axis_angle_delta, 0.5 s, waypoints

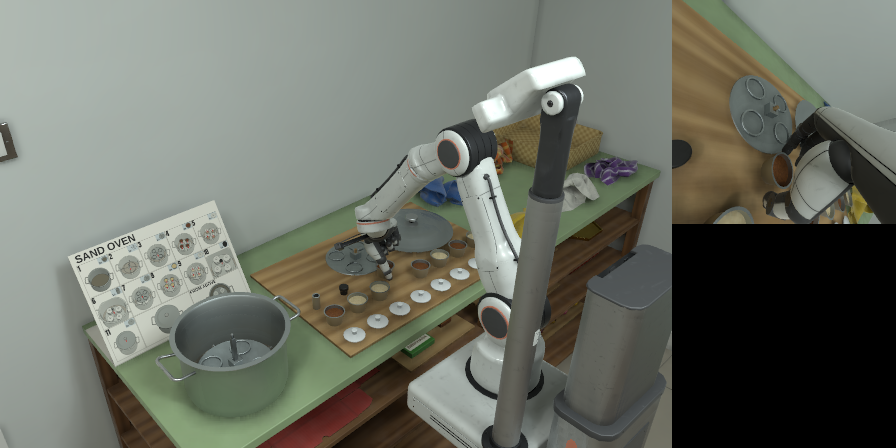R 600 -145 45, -17 -28 -94, 86 -51 0, 45, tips 22 21 176, 21 112 178, 9 61 106, -14 57 94, -31 56 84. Base. Camera -504 925 1110, 67 -54 -51, -64 -77 -2

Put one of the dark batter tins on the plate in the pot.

position: 0.0 0.0 0.0; rotation: -0.07 -0.98 0.19 0.2; gripper: 2.5; thumb: 0.0 1.4 0.0; index: 0.0 -1.4 0.0; middle: 0.0 0.0 0.0; ring: 0.0 0.0 0.0; little: 0.0 0.0 0.0
base: 0.0 0.0 0.0
